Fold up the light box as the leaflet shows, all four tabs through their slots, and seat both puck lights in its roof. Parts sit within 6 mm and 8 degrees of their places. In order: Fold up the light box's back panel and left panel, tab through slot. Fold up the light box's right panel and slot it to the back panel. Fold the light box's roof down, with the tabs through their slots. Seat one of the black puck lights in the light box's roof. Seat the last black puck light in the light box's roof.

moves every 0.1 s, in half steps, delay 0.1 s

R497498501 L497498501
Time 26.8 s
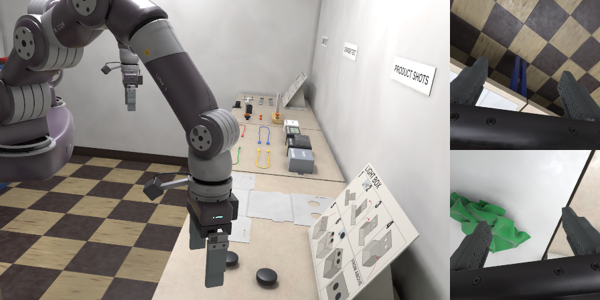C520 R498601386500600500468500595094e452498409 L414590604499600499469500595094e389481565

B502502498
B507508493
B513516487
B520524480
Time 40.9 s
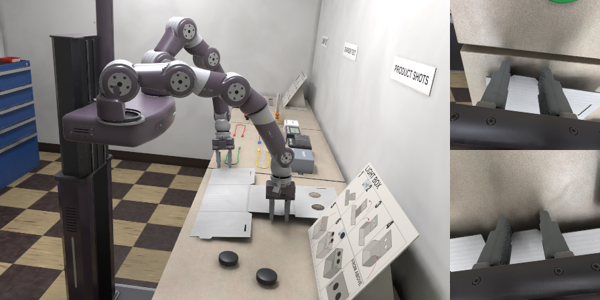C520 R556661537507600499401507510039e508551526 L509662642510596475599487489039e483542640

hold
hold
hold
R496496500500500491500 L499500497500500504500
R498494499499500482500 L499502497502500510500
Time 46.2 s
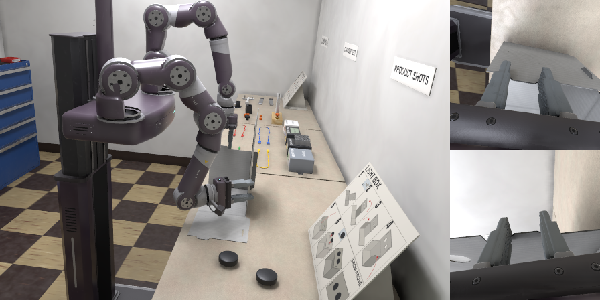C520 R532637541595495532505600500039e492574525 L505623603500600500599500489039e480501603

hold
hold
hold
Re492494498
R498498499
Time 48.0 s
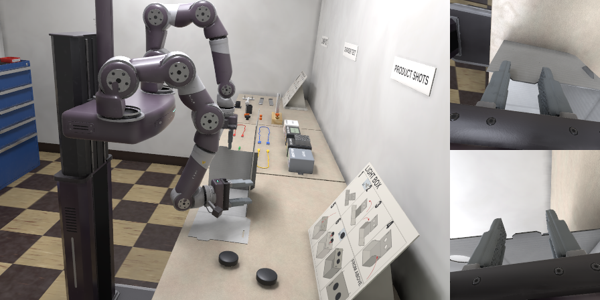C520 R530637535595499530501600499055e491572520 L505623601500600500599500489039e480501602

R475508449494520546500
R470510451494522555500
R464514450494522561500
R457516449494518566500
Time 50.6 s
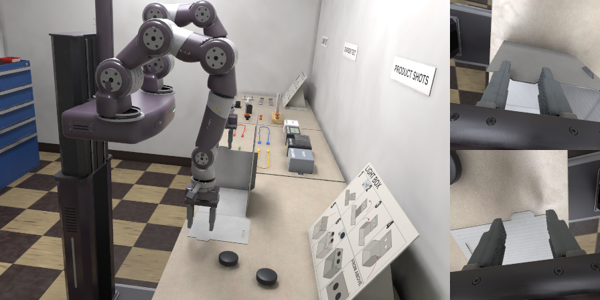C520 R491653500500600500401500512055e497526498 L505623601500600500599500489039e480501602

R505538498
R505544498
R503542499
R501530498
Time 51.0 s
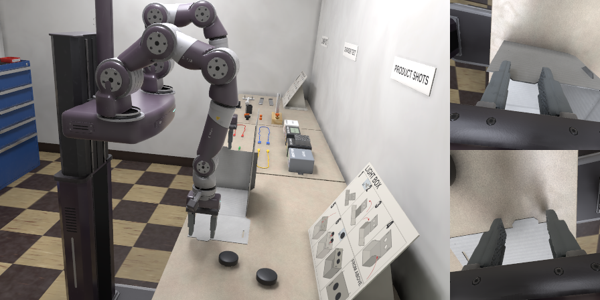C520 R493660499500600500401500512055e498533498 L505623601500600500599500489039e480501602

R500518500
R500508500
R497502501
hold
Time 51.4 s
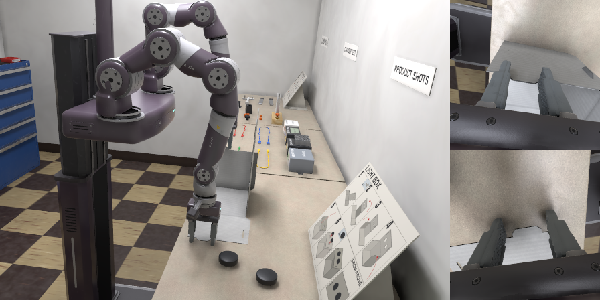C520 R493665499500600500401500512055e499538497 L505623601500600500599500489039e480501602

hold
R498502499
R498504499
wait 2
R499502502
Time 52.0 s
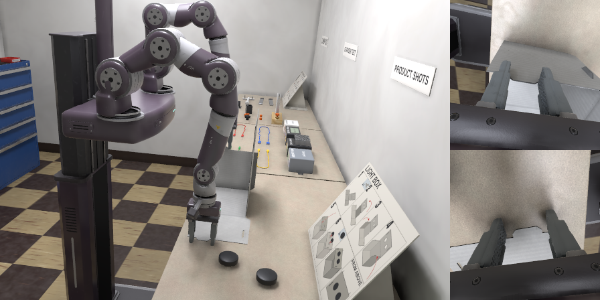C520 R493665499500600500401500512055e499538497 L505623601500600500599500489039e480501602

R498500504
R499500506
R498500510
R498500508
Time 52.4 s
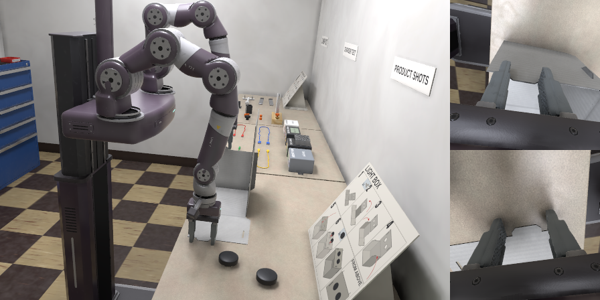C520 R493665500500600500401500512055e499538498 L505623601500600500599500489039e480501602

hold
hold
R499500502502500501497
hold
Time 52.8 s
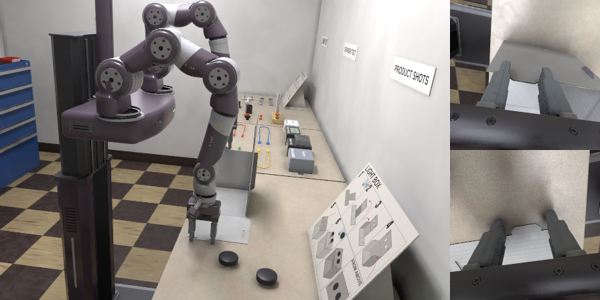C520 R493665501500600500401500513055e499538499 L505623601500600500599500489039e480501602

R497500501500500500497
R497500501500500500497
hold
R497500501500500500497
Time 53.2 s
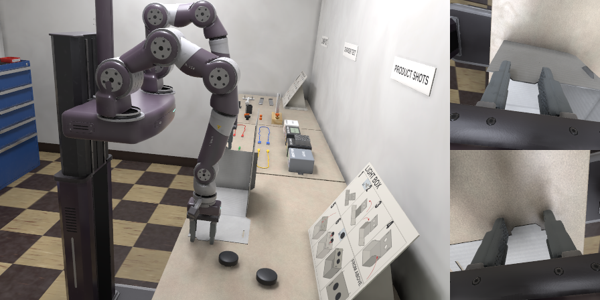C520 R493665501500600500401500513049e499538499 L505623601500600500599500489039e480501602

hold
R497500501500500500497
hold
R500500500502500501497
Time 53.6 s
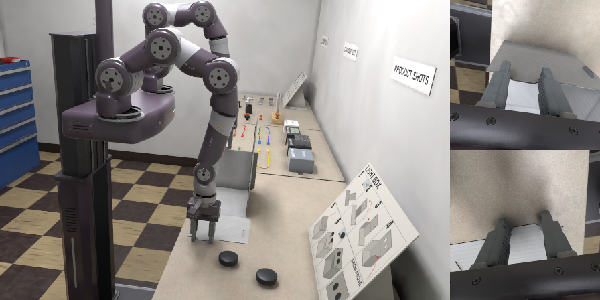C520 R493665501500600500401500513043e499538499 L505623601500600500599500489039e480501602

hold
R500500500500500500497
hold
R498500499500500500497
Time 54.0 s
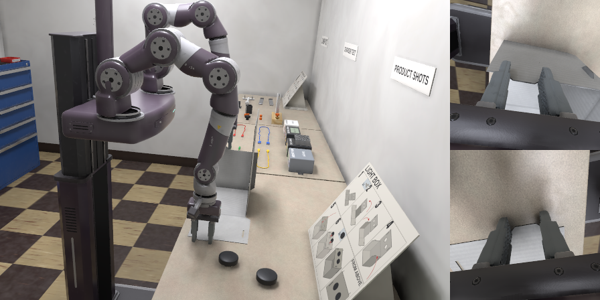C520 R493665501500600500401500513039e499538499 L505623601500600500599500489039e480501602

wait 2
R499484502
R499464502
R498444508
R500430513
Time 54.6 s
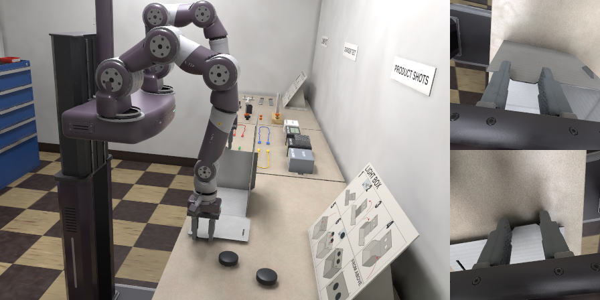C520 R493661501500600500401500513039e499535499 L505623601500600500599500489039e480501602

R502424523
R503424528
R503428537
R505432542
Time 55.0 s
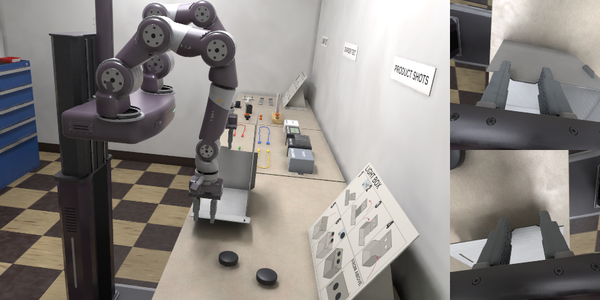C520 R494646505500600500401500513039e496520504 L505623601500600500599500489039e480501602

R506438549
R506444554
R505450560
R507454565
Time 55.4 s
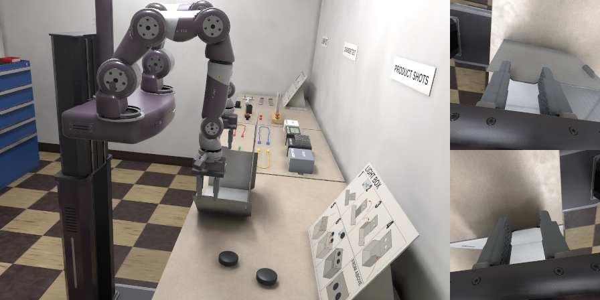C520 R495633515500600500401500513039e490507514 L505623601500600500599500490039e480501602

R508462568
R506470567
R504480559
R503488546
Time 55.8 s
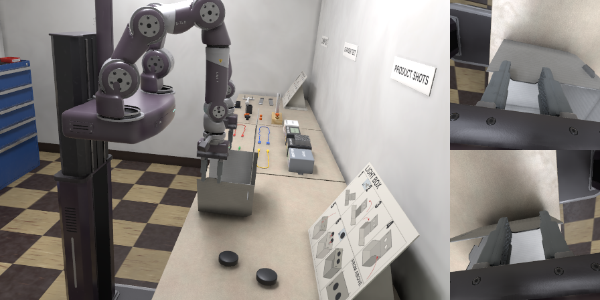C520 R497625529500600500401500513039e486499525 L505623601500600500599500490039e480501602

R504494530
R503496517
R502498514501500498500
R501498516
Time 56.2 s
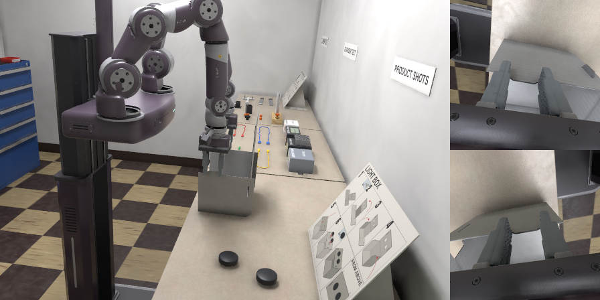C520 R497623536499600500401499513039e484498530 L505623602500600500599500489039e480501602

R502498519
R502498521
R502498521
R502500519
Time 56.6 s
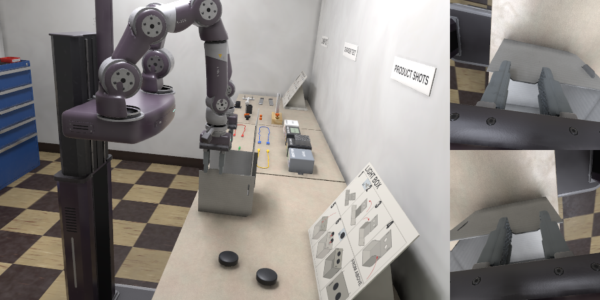C520 R498623540500600500401500513039e483498533 L505623601500600500599500489039e480501602

R501500516
R501500512
hold
hold
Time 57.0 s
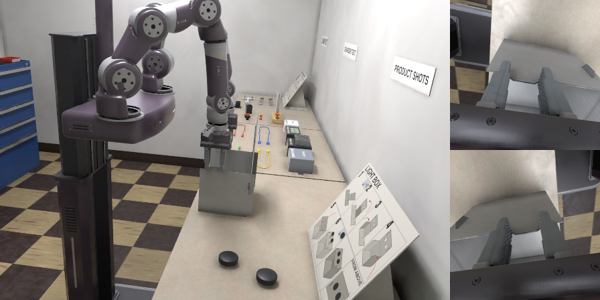C520 R498623543500600500401500513039e483498535 L505623601500600500599500489039e480501602

hold
R499502502
R498502504
hold
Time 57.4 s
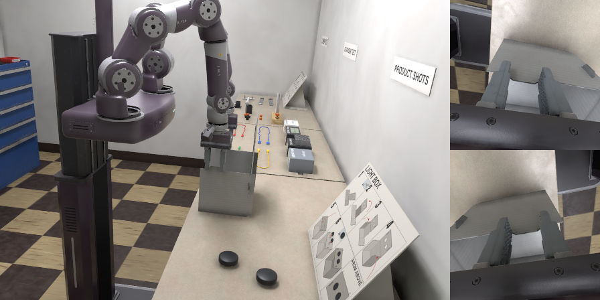C520 R498623544500600500401500513039e482498535 L505623601500600500599500490039e480501602

hold
R498502504
R500502504
hold
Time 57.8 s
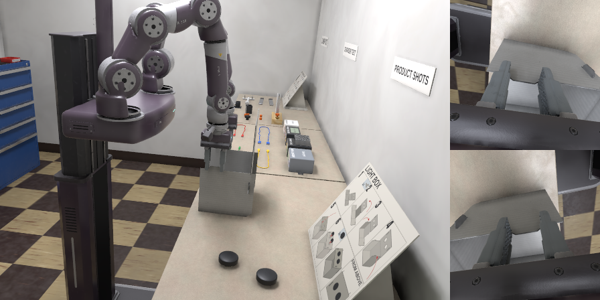C520 R498623544500600500401500513039e482498535 L505624602500600500599500489039e480501602

hold
R498500504500500500519 L497498497500500500519
hold
L499498497
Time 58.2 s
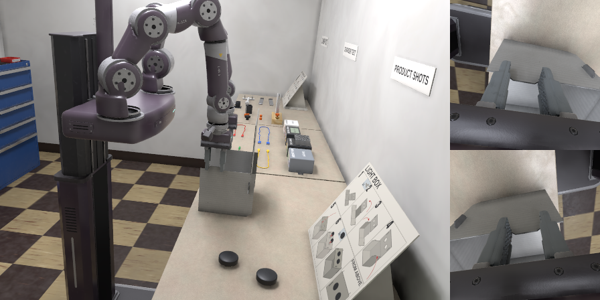C520 R499623544500600500401500513039e482499536 L505624602500600500599500490050e480501602

hold
hold
hold
R498500499
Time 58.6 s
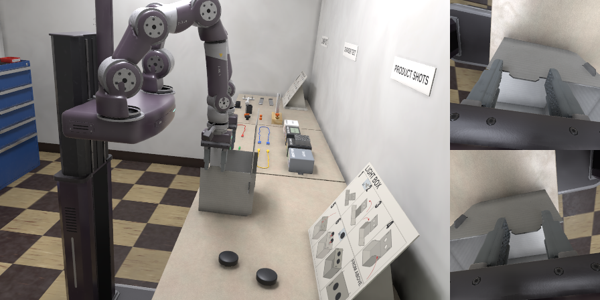C520 R498623545500600500401500513058e482499536 L505623601500600500599500489058e480501602

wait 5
R496498498
hold
hold
hold
R497490497 L498490499
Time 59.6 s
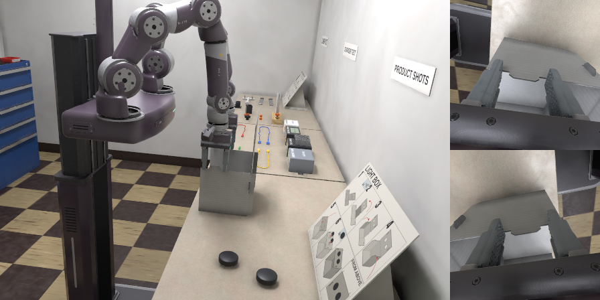C520 R498623545500600500401500513058e482499536 L505623601500600500599500489058e480501602

R495480491500502500500 L496480498500498500500
R493470477501510498500 L498460495500488500500
R489462462500520500500 L497442492499476502500
R481456441500532500500 L500418487500460500500
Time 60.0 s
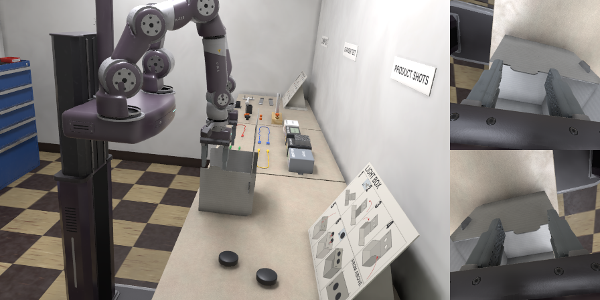C520 R498619542500600500402500517058e481495534 L505618601500600500600500495058e477498602

R476454423500542500500 L502400481500444500500
R473456410500552500500 L505390476499430502500
R472458408499556502500 L512390470499422502500
R474462413499552502500 L523398464497418501500
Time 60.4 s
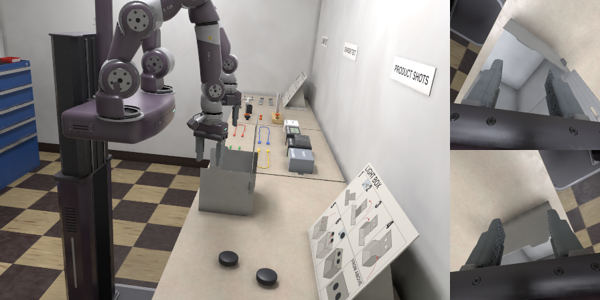C520 R493609526500600501412500548058e475487522 L506597597500600500593500537058e466486601

R477468426497544501500 L535410457497418501500
R484478444497534501500 L550426450499420502500
R490486465498522499500 L563442445499424502500
R495492482500510500500 L569460446497430501500
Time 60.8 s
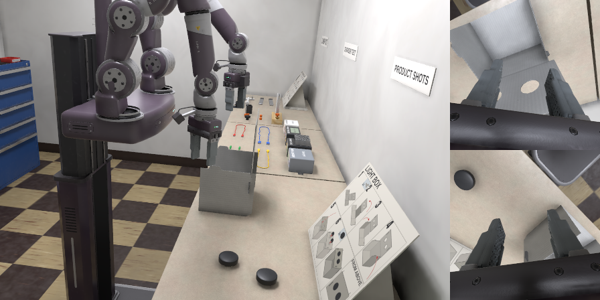C520 R489604512500600501430500571058e468481511 L515580588500600501558499582058e461480600

L571474451497438501500
L562488461497450501500
L551496471498464499500
L535502481499476497500
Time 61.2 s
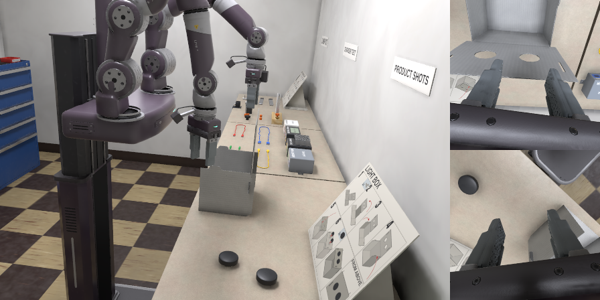C520 R489603510500600501431499573058e467480509 L529575579499600500520500598058e471482595

L522502490499486497500
L511502496
L503500499500498500500
hold
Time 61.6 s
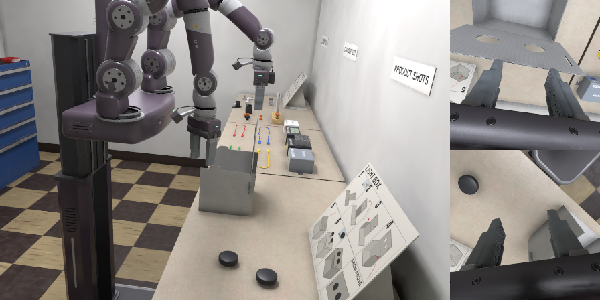C520 R489603510500600501431500573058e467480509 L533576577500600500512500599058e475484594

Le512472497
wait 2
L497498503
R499500502
hold
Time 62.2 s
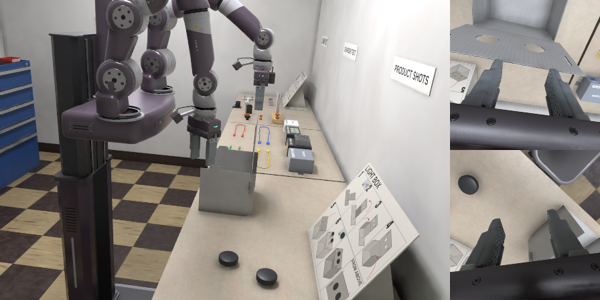C520 R489603510500600501431500573058e467480509 L533576577500600500511500599058e476484593

hold
hold
L500508500
L500518500500502500500
L500524500
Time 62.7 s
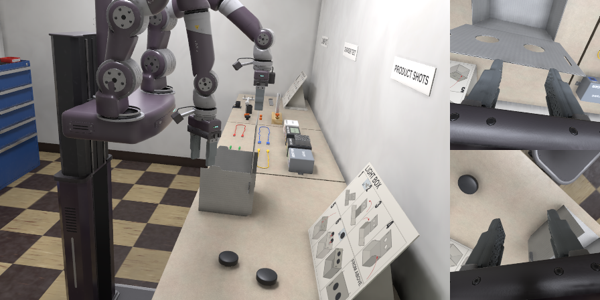C520 R489603510500600501431500573058e467480510 L534577577500600500511500599058e476484593

Re498500499 L500522500e515500496
L500516500
L498510499
hold
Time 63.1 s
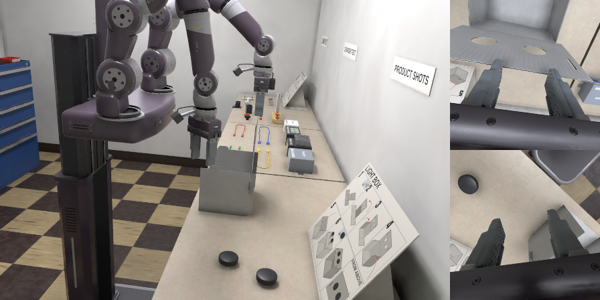C520 R490603510500600501431500573058e467480510 L534581577500600500512500599058e479485593

hold
R498498499
hold
L496502500
L483502503
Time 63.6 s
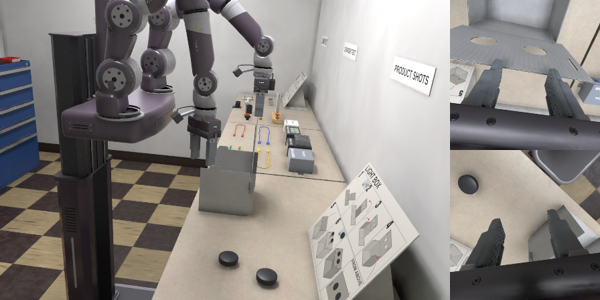C520 R489603510500600501431500573058e467480510 L534582577500600500512500599058e479485593

L467504505
L446508508
L431512510
L425520509
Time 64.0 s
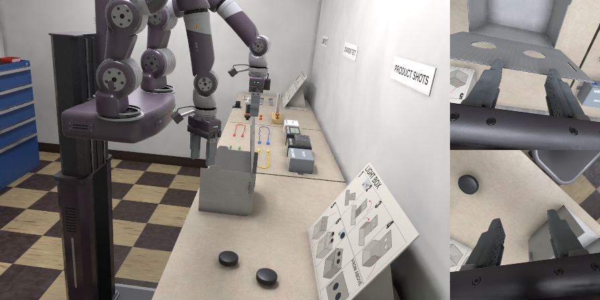C520 R489603510500600501431499573058e467480509 L529582577500600500512500599058e475483593

Re498500499 L428526508e466484506
Re496500498 L432532508e477484502
L434536509
L439540509
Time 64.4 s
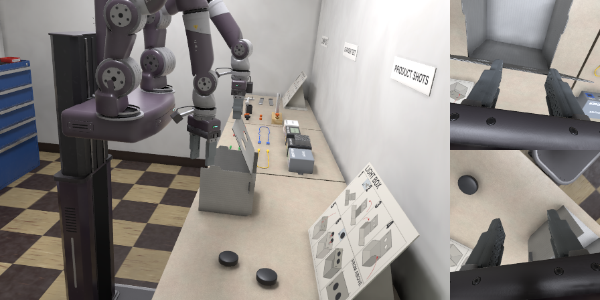C520 R489603510500600501431500573058e467480509 L514587579500600500512500599058e467480595

L441546508
L446550506
L451554506
L457558507
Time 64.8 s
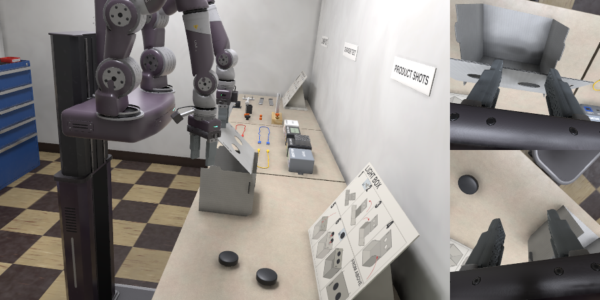C520 R489603510500600501431500573058e467480510 L502596581500600500512500599058e465481594

L462562506
L467564505
L472564503
L481554502
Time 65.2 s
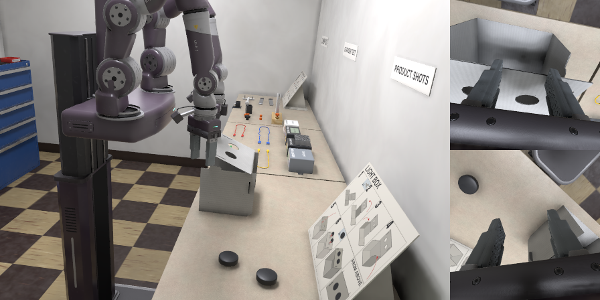C520 R489603510500600501431500573058e467480510 L494609582500600500512500599058e470487591

L488540501
L495526502
L496516500
L497512501
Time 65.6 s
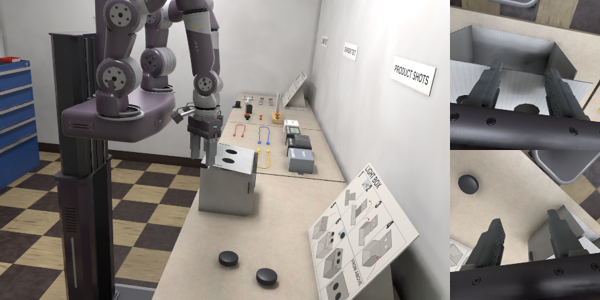C520 R489603510500600501431500573058e467480510 L491619582500600500512500599058e476493589

L497516501
L497520501
L497518501
L498514499
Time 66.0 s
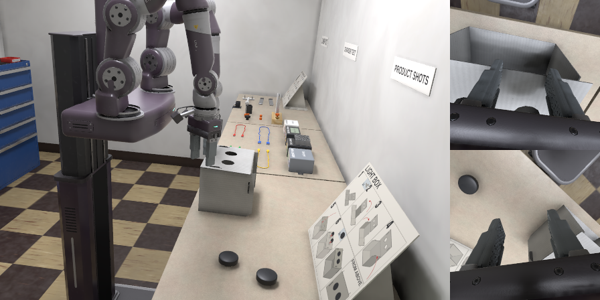C520 R489603510500600501431500573058e467480510 L491622582500600500512500599058e478496588

L497510501
L497506501
hold
hold
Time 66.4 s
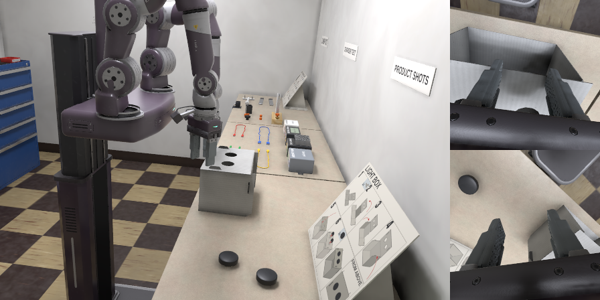C520 R489603510500600501431500573058e467480510 L491624582500600500512500599058e479498587

R505504494498508499507 L497496501
R510512483498518499522 L498484504
R520524467500532500500 L500466513498498499500
R529538452500546500500 L503452528498496499500
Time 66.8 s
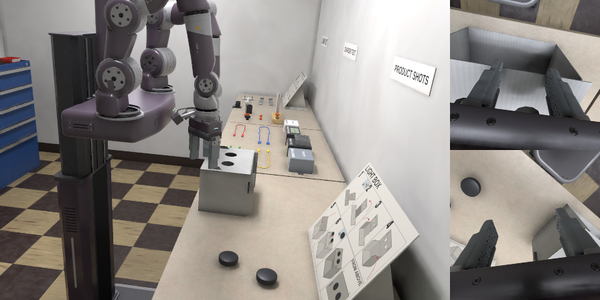C520 R491605509501600500436500577080e468481509 L491622582500600500512500599058e478497588

R536554437499560502500 L505450555500490500500e479456545
R542568429499570502500e542532471 L508454583502482501500e492460556
R544580428498572499500e562578443 L511466609502474501500e497476534
R543590427498568499500 L513478629502470501500e494484579
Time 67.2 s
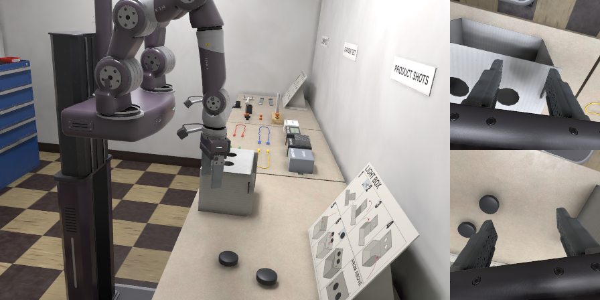C520 R498615497499600500471499596080e479491500 L492613593501600499505501600058e474488597

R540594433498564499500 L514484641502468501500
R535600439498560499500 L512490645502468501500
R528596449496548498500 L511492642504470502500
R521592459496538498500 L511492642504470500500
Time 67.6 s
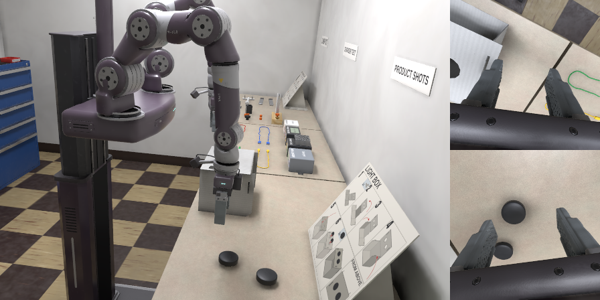C520 R507635483499600501518499598080e491510488 L496609619500600498483502599058e473486614

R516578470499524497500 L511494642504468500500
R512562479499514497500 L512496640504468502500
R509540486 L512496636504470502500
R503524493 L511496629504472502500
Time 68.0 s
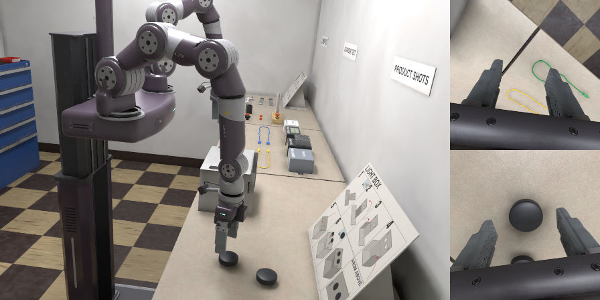C520 R511652476499600500537500593080e495527482 L499608648501600498462502593058e473489629

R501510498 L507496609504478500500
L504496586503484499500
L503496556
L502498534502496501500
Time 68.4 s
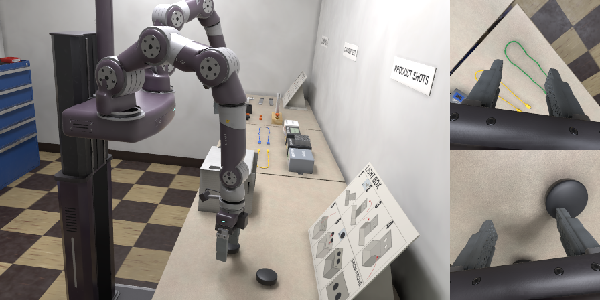C520 R512655475499600500537500593080e496531481 L501608670501600499448501585058e474493641

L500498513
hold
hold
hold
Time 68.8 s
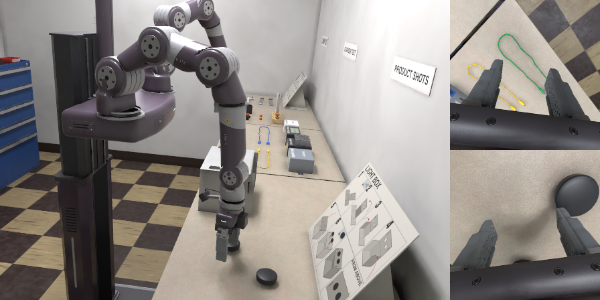C520 R512655475499600500537500593080e496531481 L501608675500600499446501584058e474495643

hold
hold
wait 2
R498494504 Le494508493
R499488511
